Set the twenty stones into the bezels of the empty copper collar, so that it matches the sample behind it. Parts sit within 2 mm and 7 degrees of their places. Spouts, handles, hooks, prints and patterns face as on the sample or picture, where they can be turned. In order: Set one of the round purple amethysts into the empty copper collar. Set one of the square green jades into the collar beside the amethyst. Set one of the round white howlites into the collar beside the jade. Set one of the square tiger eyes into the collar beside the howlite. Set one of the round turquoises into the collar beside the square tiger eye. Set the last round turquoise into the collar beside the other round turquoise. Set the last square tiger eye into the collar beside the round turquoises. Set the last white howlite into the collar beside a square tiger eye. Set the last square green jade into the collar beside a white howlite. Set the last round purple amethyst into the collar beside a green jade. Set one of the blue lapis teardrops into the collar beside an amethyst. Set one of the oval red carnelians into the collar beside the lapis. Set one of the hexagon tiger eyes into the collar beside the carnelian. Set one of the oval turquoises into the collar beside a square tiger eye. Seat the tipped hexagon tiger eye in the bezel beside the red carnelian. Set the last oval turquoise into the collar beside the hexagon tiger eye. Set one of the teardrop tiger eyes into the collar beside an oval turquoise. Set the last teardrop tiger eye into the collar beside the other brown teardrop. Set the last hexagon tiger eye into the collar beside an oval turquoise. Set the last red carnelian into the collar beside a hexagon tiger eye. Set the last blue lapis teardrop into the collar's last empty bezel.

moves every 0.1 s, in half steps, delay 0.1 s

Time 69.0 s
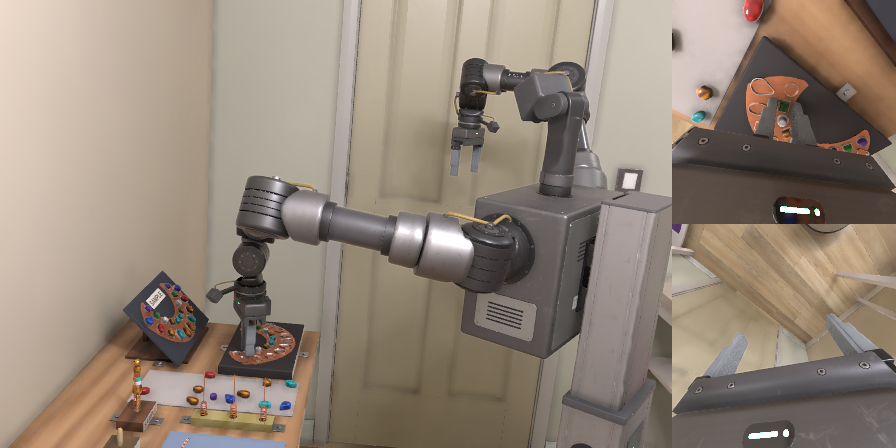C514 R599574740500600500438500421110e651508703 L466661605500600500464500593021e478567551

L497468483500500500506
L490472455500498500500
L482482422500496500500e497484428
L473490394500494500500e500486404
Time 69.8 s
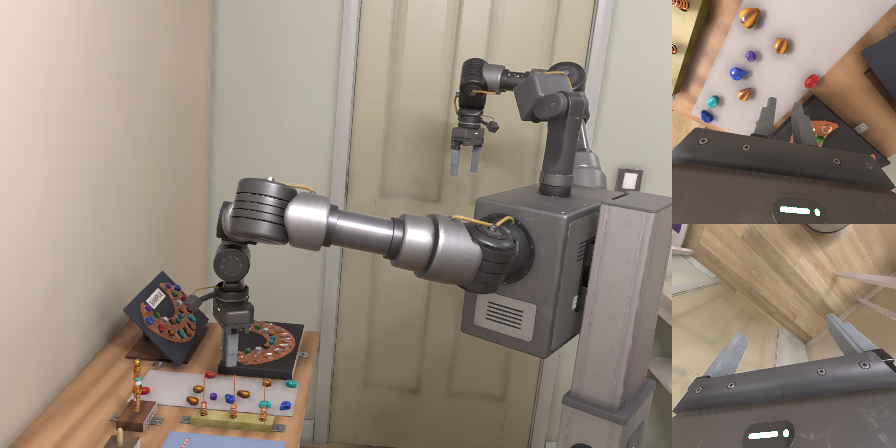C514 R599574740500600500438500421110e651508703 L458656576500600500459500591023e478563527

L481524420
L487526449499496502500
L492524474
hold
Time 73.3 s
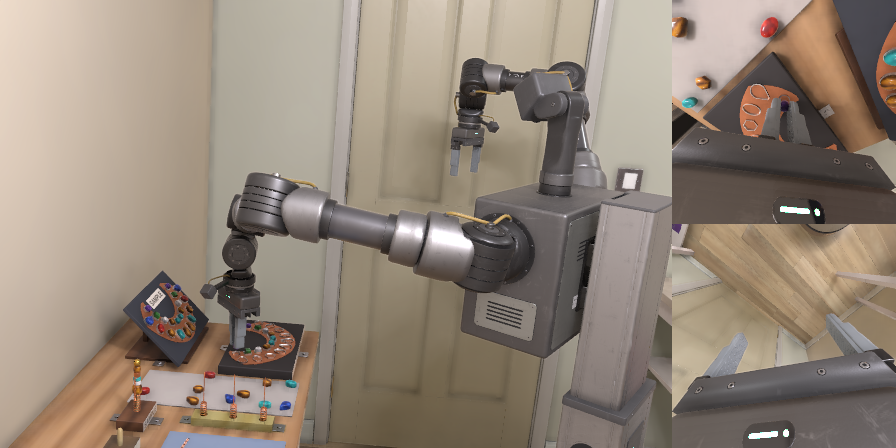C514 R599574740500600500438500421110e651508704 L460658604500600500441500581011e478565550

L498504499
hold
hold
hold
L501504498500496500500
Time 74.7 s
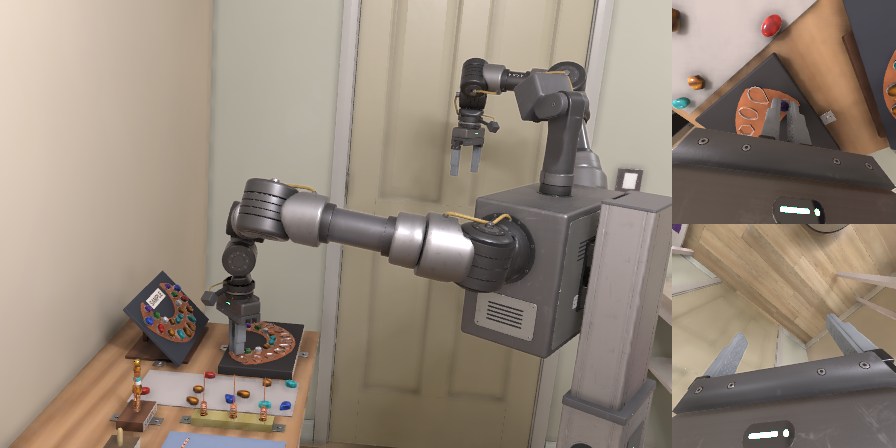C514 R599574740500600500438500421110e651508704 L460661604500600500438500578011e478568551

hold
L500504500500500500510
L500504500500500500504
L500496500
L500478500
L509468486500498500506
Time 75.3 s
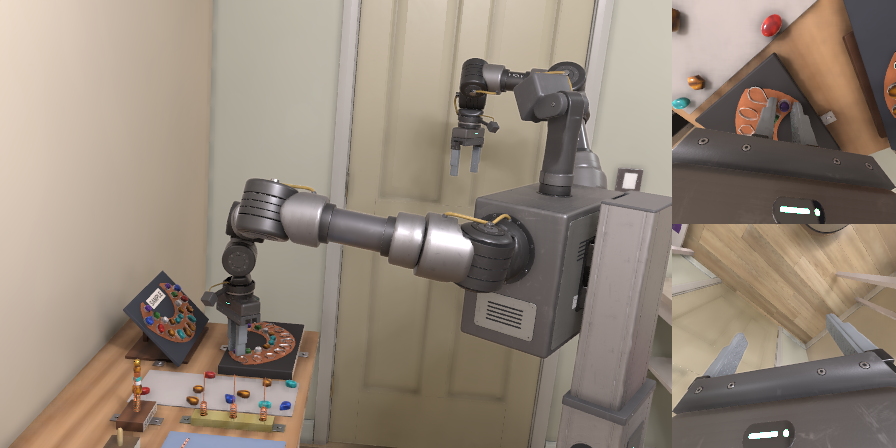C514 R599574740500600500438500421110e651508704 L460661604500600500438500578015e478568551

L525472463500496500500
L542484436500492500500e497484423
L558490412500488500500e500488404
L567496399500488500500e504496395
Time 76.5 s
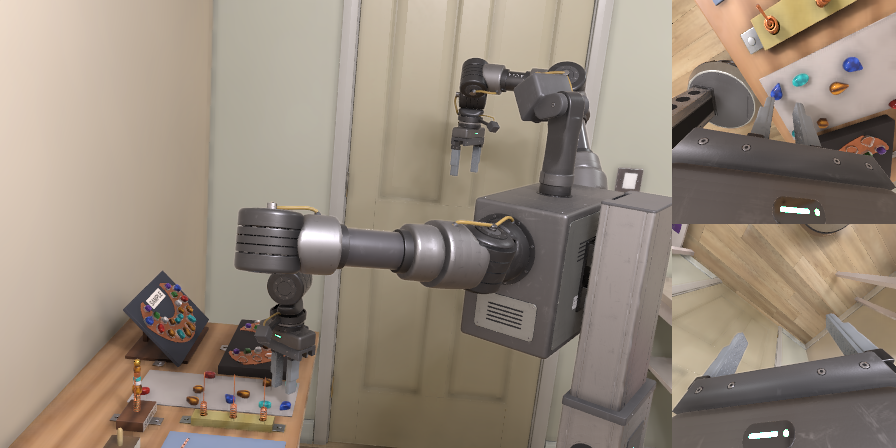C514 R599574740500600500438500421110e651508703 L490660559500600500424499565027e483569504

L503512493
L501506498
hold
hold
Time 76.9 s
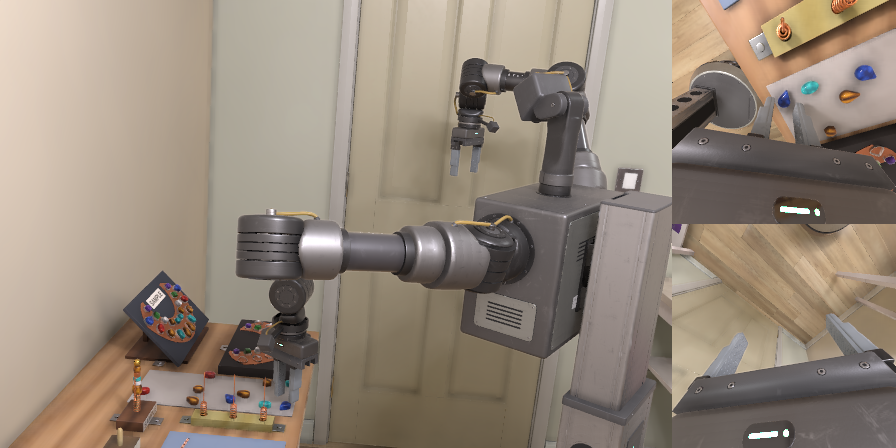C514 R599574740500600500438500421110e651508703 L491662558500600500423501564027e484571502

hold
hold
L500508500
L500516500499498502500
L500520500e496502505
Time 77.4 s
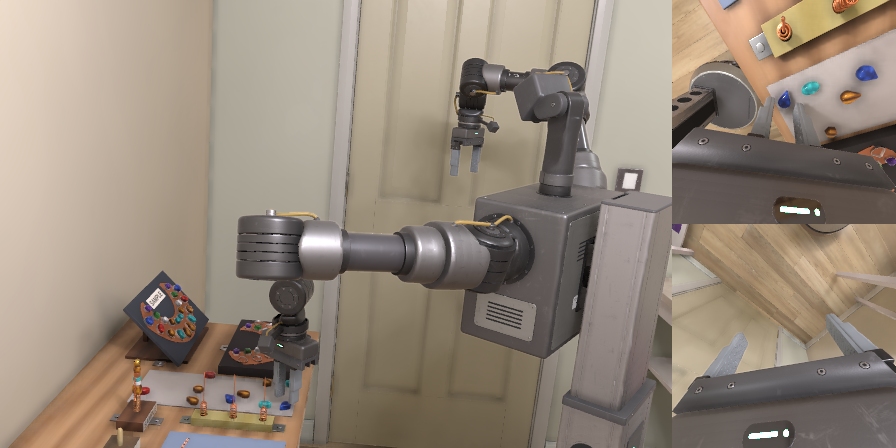C514 R599574740500600500438500421110e651508703 L491663557500600500423501564027e484572502

L500516500
L500510500
hold
L500502500
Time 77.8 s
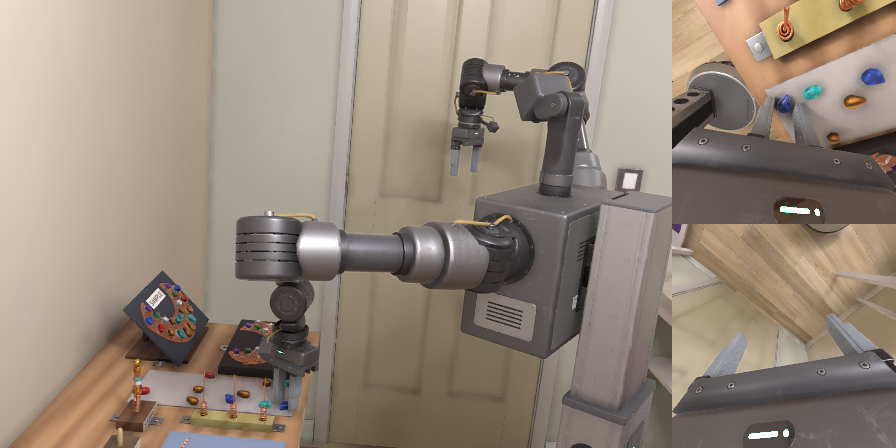C514 R599574740500600500438500421110e651508703 L491666557500600499423500563027e483572503

L500500500502500501473
hold
hold
L500500500
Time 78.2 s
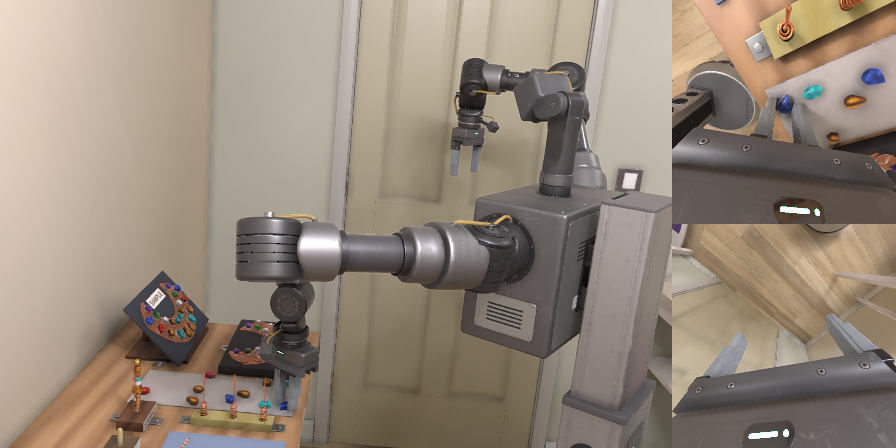C514 R599574740500600500438500421110e651508703 L491666557499600500423500563018e483573503

hold
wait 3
L500482500
L498464504
L492452530499496497500
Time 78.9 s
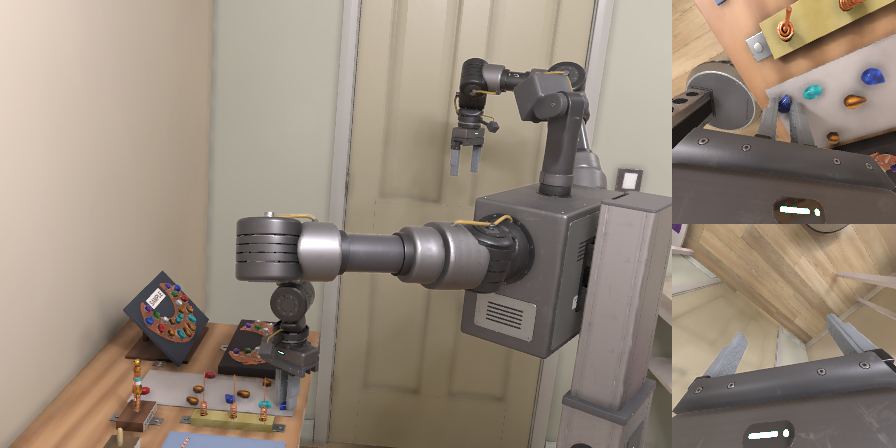C514 R599574740500600500438500421110e651508703 L491665557499600500423499563017e484572503

L485452559498492499500
L475462592500488500500
L470476612500486500500e476470610
L470488623500484500500
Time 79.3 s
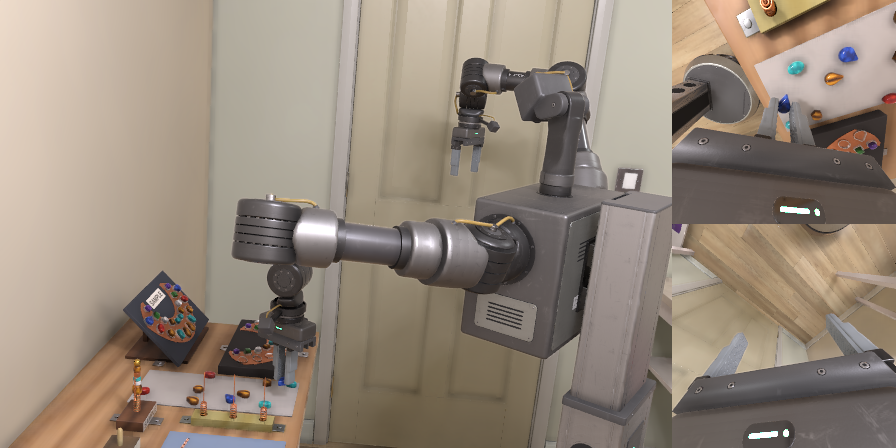C514 R599574740500600500438500421110e651508703 L488656568500600500420500560017e481566512

L469492625500486500500
L469498625502484501500
L467500624502484501500
L468500622502484501500
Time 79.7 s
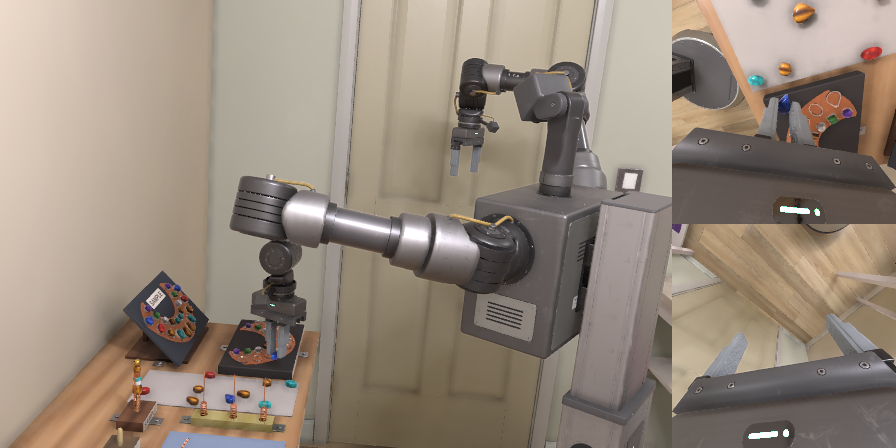C514 R599574740500600500438500421110e651508703 L482654592500600499414501551017e478564536

L467500624502486501500e515498621
L467500624500484500500
L467500624499484502500
L467500624501484503500
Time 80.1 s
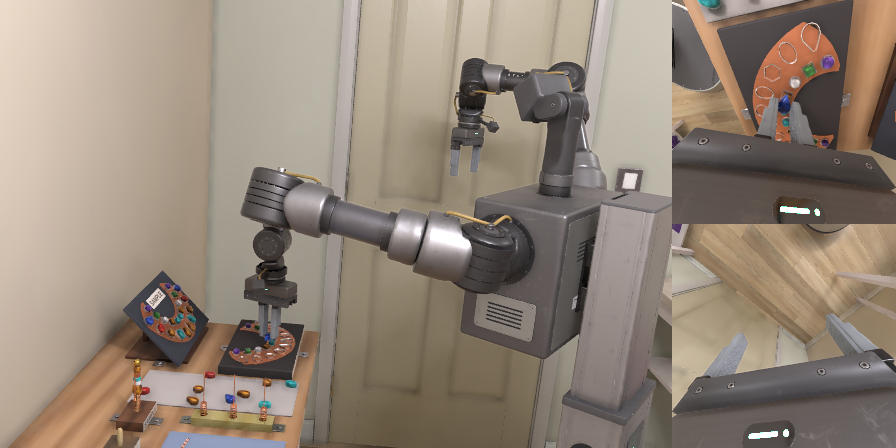C514 R599574740500600500438500421110e651508703 L475655617501600500409501541017e480564560

L468504622501486503500
L469508610502486501500
L474510592501488503500
L481510562501492503500
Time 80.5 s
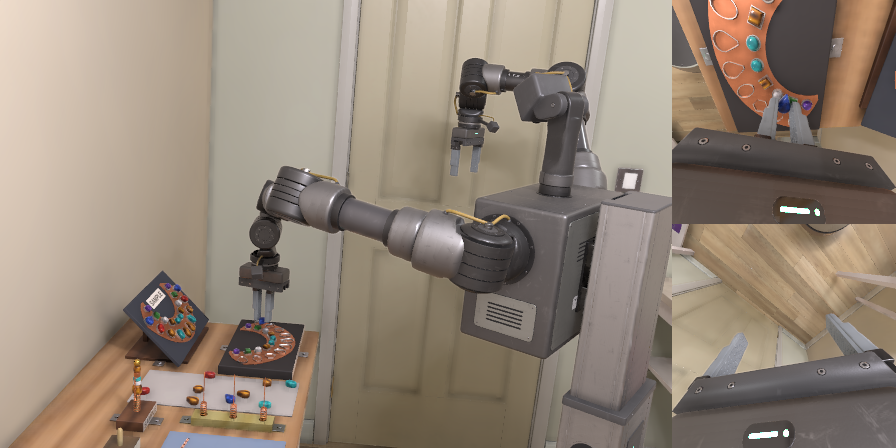C514 R599574740500600500438500421110e651508703 L469655641501600500405501532017e490568586

L489510537
L493512514500498500500
L496512503
L498510499
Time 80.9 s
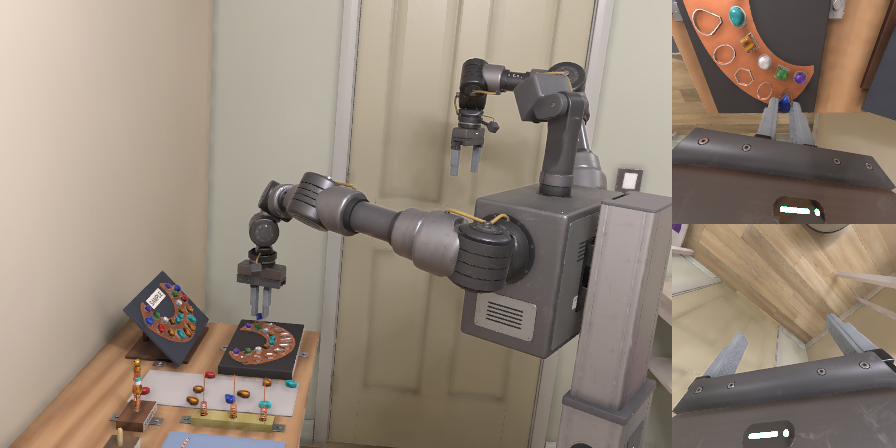C514 R599574740500600500438500421110e651508703 L467658650500600500404500528017e499573599

hold
hold
hold
L500502500
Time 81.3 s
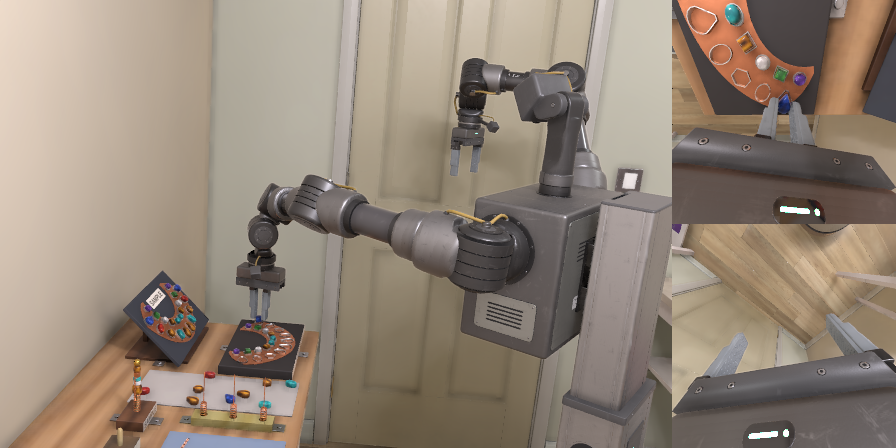C514 R599574740500600500438500421110e651508703 L467659650500600500404500528017e499574600

L500506500
L500510500
L500510500
L500510500
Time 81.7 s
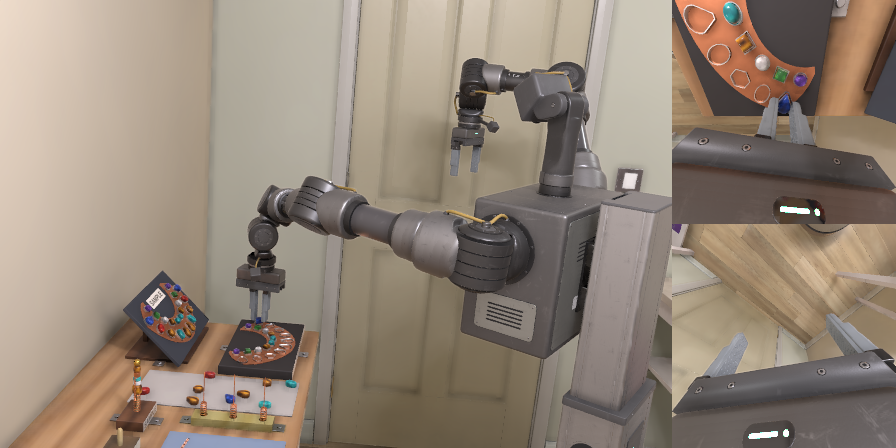C514 R599574740500600500438500421110e651508703 L467660650500600500404500528017e499575600

L500508500
hold
L500504500
hold
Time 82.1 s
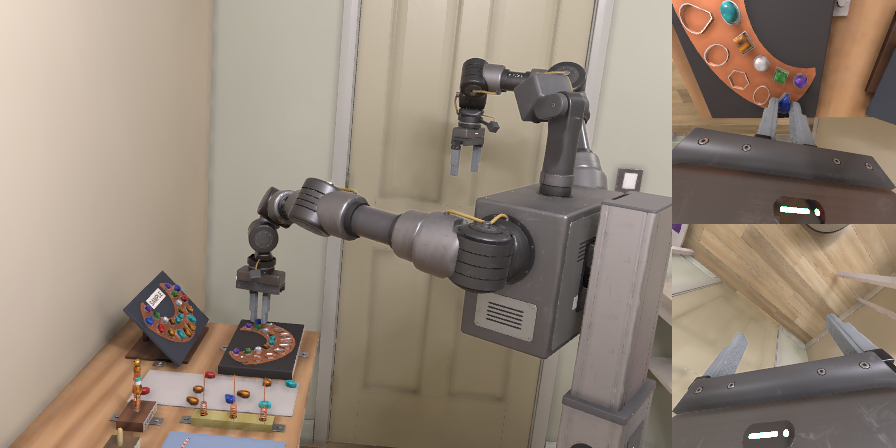C514 R600574740500600500438500421110e651508703 L467661650500600500404500528017e499576600

hold
L500504500500500500510
L500504500500500500504
L500496500
L500478500
L492470485500502500500
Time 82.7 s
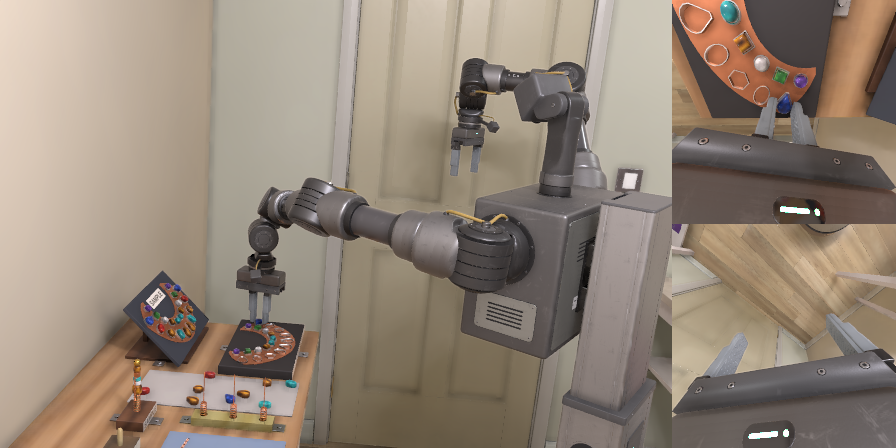C514 R599574740500600500438500421110e651508703 L467661650500600500404500528021e499576600

L478472458500510500500
L462484426500518500500
L446490401500526500500e439470402
L439496386501528498500e442472394
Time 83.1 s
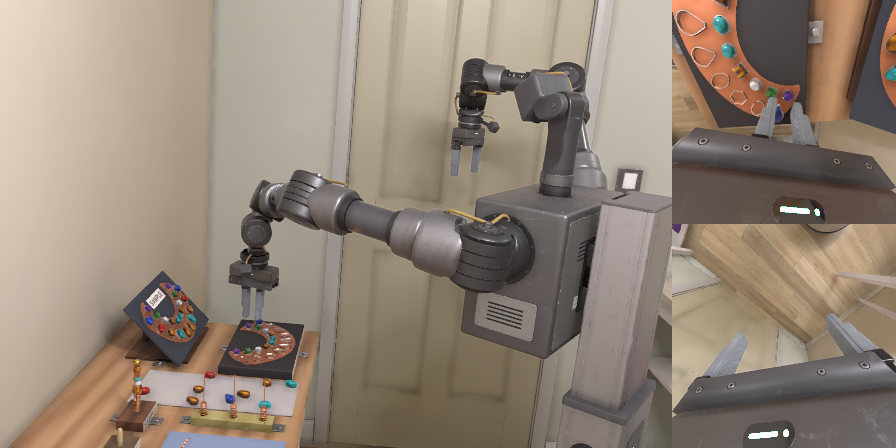C514 R600574740500600500438500421110e651508703 L462656641500600500407500536021e494571592

L437496383501530498500e452474397
L437498381500530500500
L439498382500530500500
L439500382500530500500
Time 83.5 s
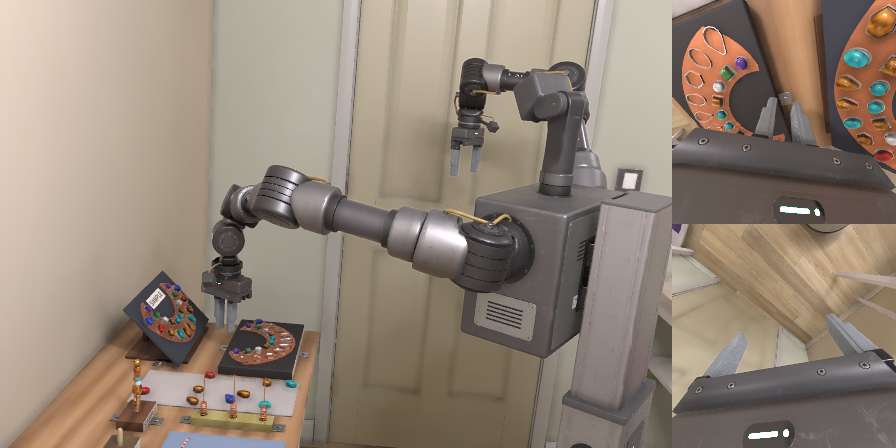C514 R599574740500600500438500421110e651508704 L449656618500600500416500554021e483566572

L439500382500530500500
L438500384500530500500
L438500384500530500500e487514431
L437502383499530502500e489516439
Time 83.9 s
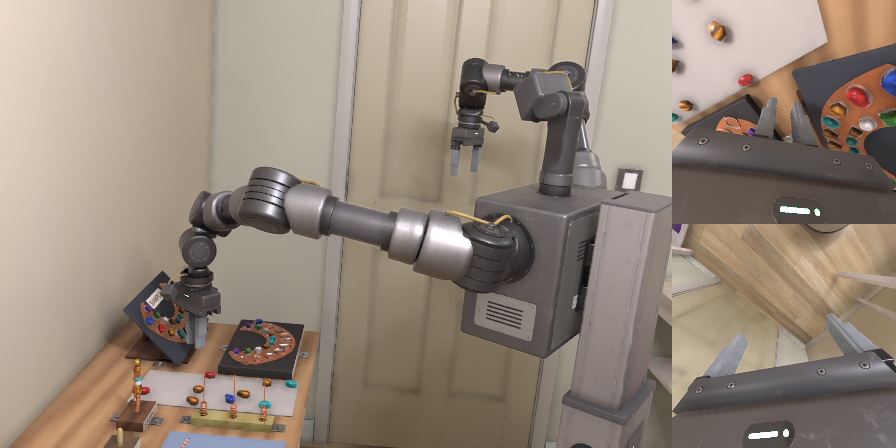C514 R599574740500600500438500421110e651508704 L437656594500600500429500570021e479564555

L437506381499530502500e492518447
L440510389500528500500e494522462
L449518402500524500500e496532476
L460524425500520500500e496536489
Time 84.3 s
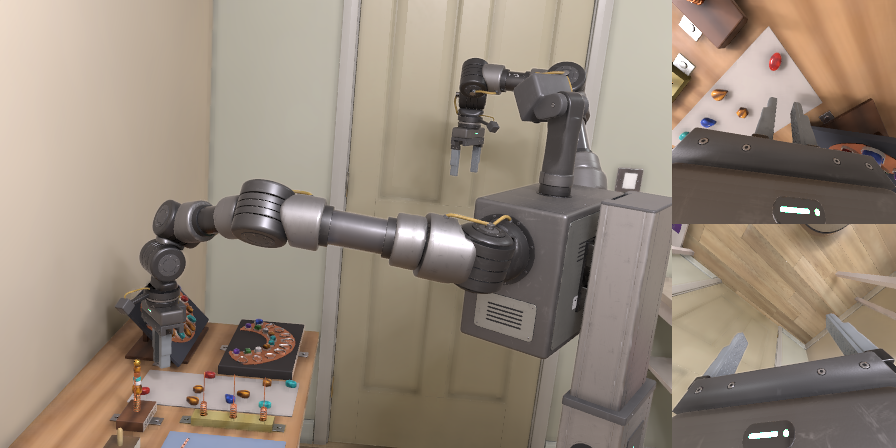C514 R599574740500600500438500421110e651508703 L425657571500600501444500583021e477568544

L475528455499514502500e499532497
L486522478
L495514491
hold
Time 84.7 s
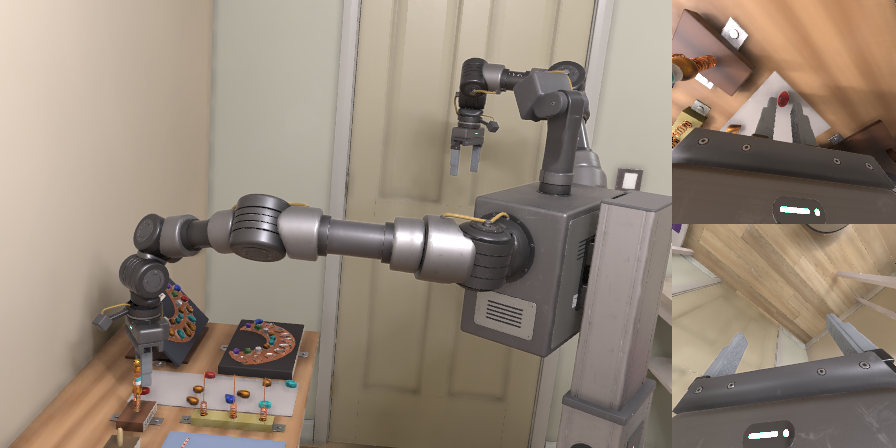C514 R599574740500600500438500421110e651508704 L420662563500600500451500587021e477574542

hold
hold
hold
L500510500498498499500
L500518500498494499500
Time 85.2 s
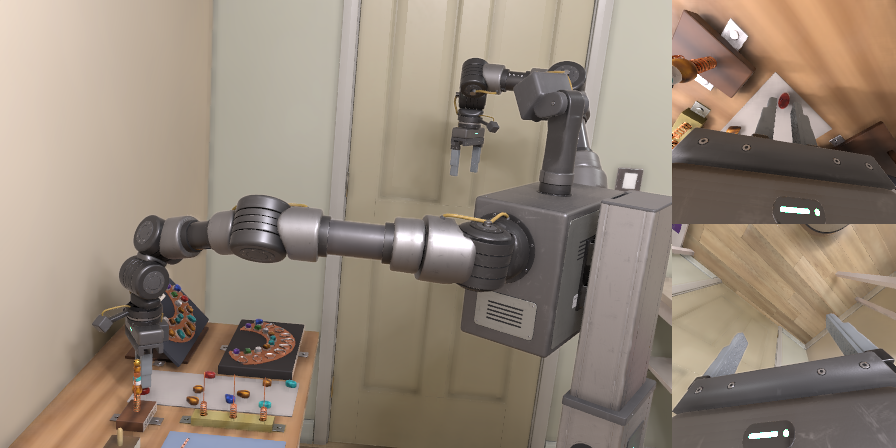C514 R599574740500600500438500421110e651508704 L420662563500600500451500587021e477575542

L500520500
L500516500500496500500
L500510500
hold
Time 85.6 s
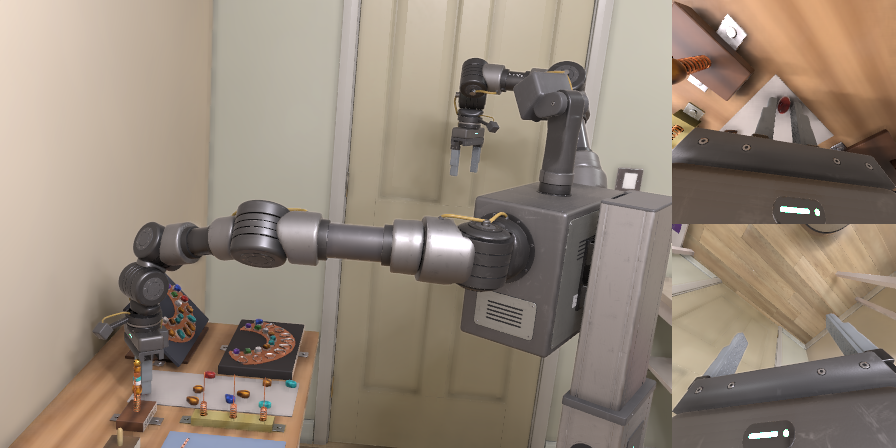C514 R599574740500600500438500421110e651508704 L420666563500600499448501585021e477577544

hold
L502500501500500500479
hold
L500500500
hold
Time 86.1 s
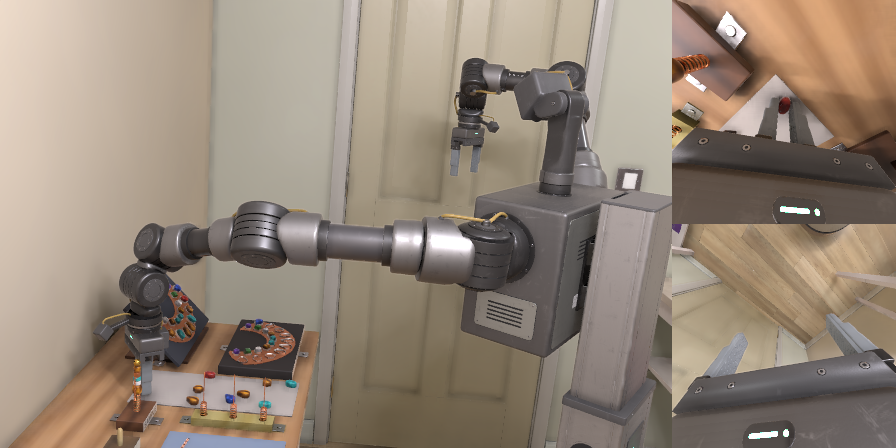C514 R599574740500600500438500421110e651508704 L420666563500600499448501585015e477578544

hold
hold
L500482500
L503464504
L516452526502494501500
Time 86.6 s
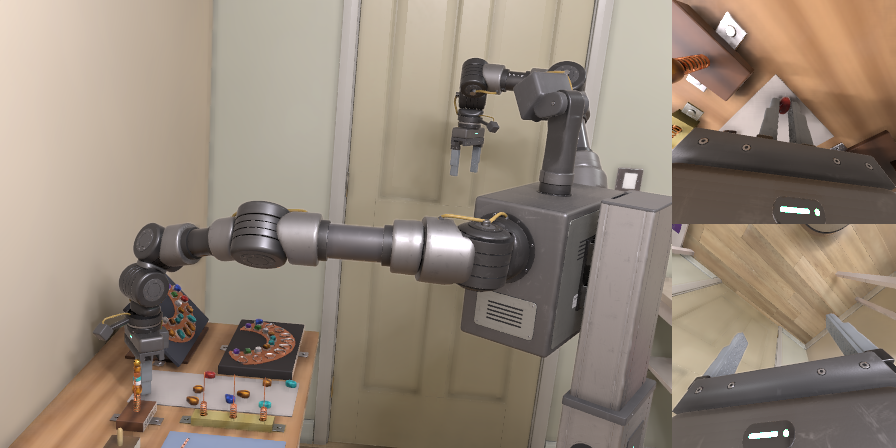C514 R599574740500600500438500421110e651508704 L420665563500600499448501585014e477577544

L537452553500490500500
L554460582500484500500
L567474601500480500500
L571486610501478498500
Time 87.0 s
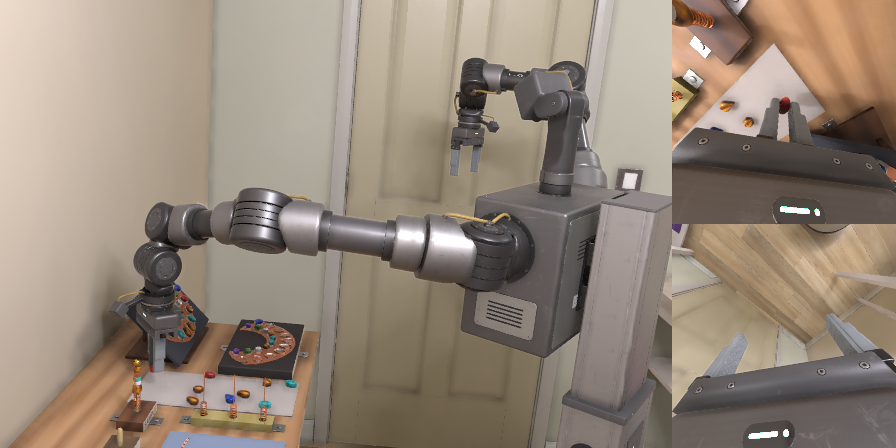C514 R599574740500600500438500421110e651508704 L426656572500600500443500582014e477570542

L571492614501478498500e506482547
L573498611501478498500e508482557
L573498611500478500500
L574498613500478500500e513494570
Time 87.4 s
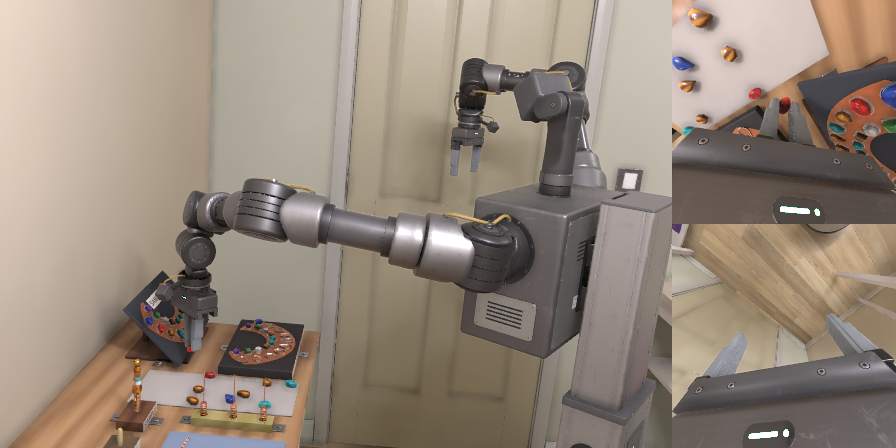C514 R599574740500600500438500421110e651508704 L440655594500600500431500572014e478567549

L571500610500478500500e517492579
L572500613501478498500e522496584
L571500610501478498500e525506586
L572502613501478498500e534500594
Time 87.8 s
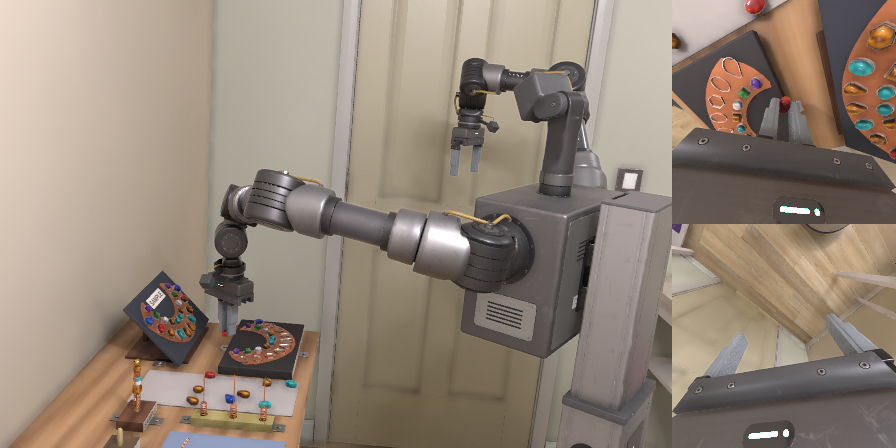C514 R599574740500600500438500421110e651508704 L454654616500600500421500561014e481566565

L571504610500478500500e541498595
L565506600500482500500
L553510583502484501500
L537512558502488501500
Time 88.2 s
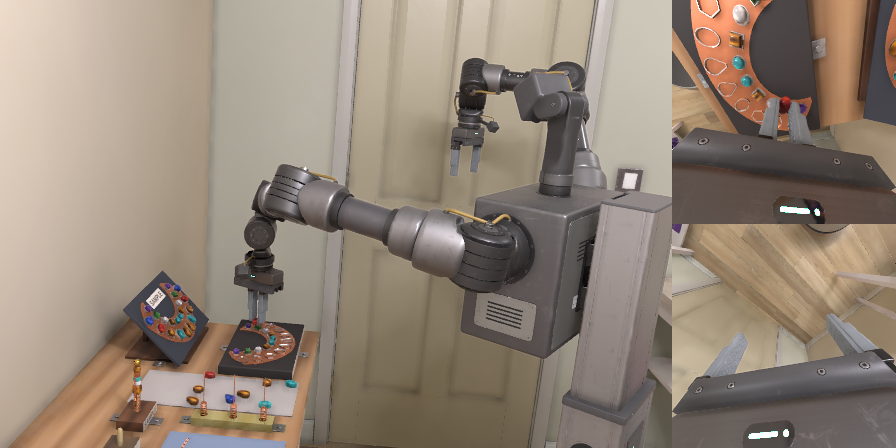C514 R599574740500600500438500421110e651508704 L468655638500600500413500549014e489567583

L522512533
L509512513500498500500
L502512505
L500510500
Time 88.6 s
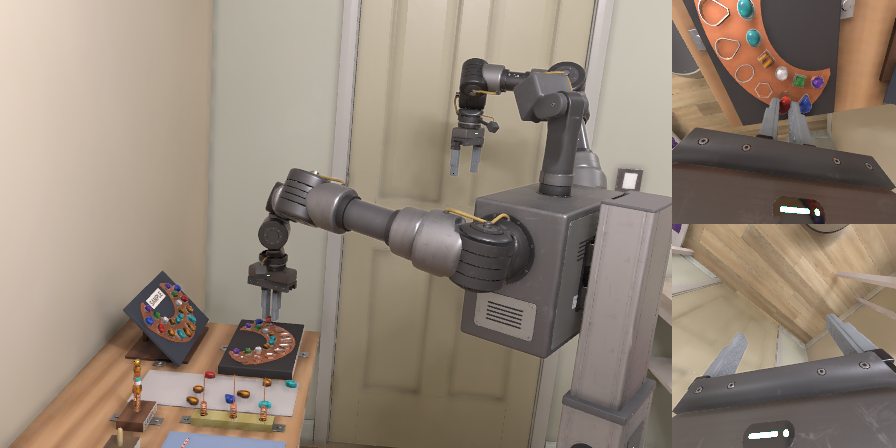C514 R599574740500600500438500421110e651508704 L474658646500600500410500544014e493570591

hold
hold
hold
hold
hold
